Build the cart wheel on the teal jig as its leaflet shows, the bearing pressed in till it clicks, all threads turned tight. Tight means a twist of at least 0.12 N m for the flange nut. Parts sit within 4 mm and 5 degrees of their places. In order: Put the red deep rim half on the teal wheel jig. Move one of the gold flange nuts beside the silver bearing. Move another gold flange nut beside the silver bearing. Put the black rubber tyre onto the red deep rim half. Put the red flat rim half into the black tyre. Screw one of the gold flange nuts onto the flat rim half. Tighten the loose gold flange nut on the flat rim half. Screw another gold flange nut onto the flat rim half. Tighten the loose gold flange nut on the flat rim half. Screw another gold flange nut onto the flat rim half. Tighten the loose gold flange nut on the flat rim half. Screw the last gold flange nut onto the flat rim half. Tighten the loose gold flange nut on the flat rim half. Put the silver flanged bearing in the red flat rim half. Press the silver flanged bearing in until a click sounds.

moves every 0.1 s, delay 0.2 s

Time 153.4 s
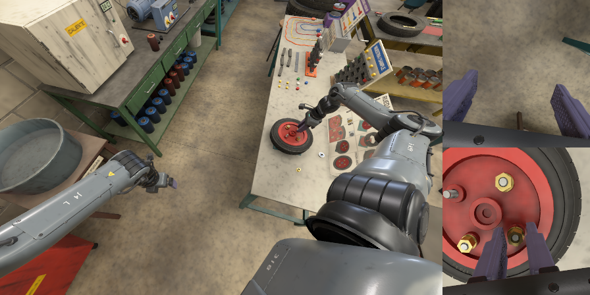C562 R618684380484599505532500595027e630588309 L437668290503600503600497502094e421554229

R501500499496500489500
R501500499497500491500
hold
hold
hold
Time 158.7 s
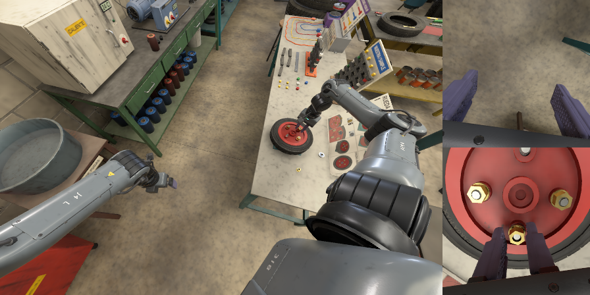C562 R618684380500600500423500563027e627590312 L436668290503600503600497502094e421554229

R500499500500444500500
R500500501500443500500
R500500500500443500500
R500500500500443500500e500495501
R500500500500443500500e500499501
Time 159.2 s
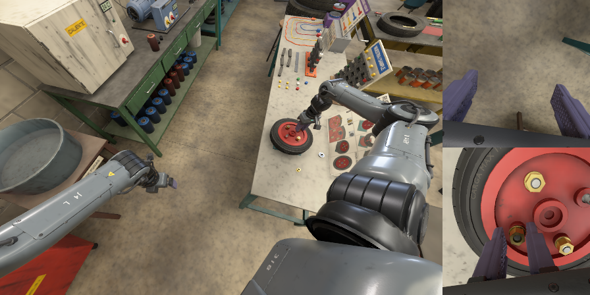C562 R618684380500600500407500462027e627583314 L436668290503600503600497502094e421554229

R500500500500443500500
R500500500500443500500e500501500
R500500500500443500500
R500500500500444500500e500501500
R500500500500443500500e500502499
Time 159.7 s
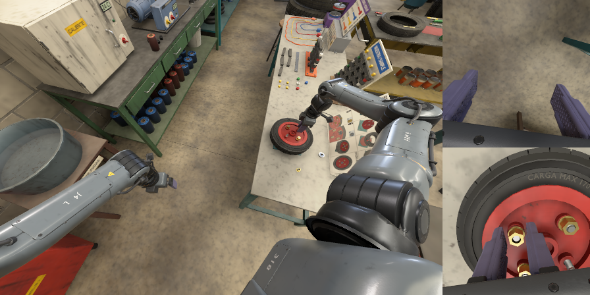C562 R618684380500600500491500400027e627582315 L437668290503600503600497502094e421554229

R500500500500443500500e500501500
R500500500500443500500e500501499
R500500500500443500500
R500500500500443500500e500499499
R500500500500443500500e500502499
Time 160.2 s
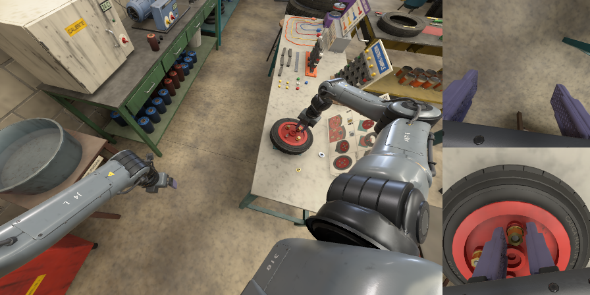C562 R618684380500600500584500446027e627582315 L437668290503600503600497502094e421554229

R500500500500444500500
R500500500500443500500e500500500
R500500500500443500500e501504498
R500500500500443500500
R500500500500443500500e500500500
